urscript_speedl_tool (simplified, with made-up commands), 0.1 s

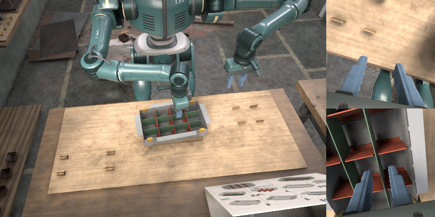R 43 734 541, 0 100 -1, -19 1 98, 24. L 271 667 628, 0 100 0, -98 0 -19, 40. Base. Camera 833, -2 80 61, 100 2 0

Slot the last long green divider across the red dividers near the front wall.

right: speedl(in_tool([0.151, 0.015, -0.085, 0.00, 0.00, 0.00]), a=5)
right: rq_move(199)
left: speedl(in_tool([0.000, 0.000, 0.000, 0.00, 0.00, 0.00]), a=5)
left: rq_move(162)
set_base([0.000, 0.000, 0.00])
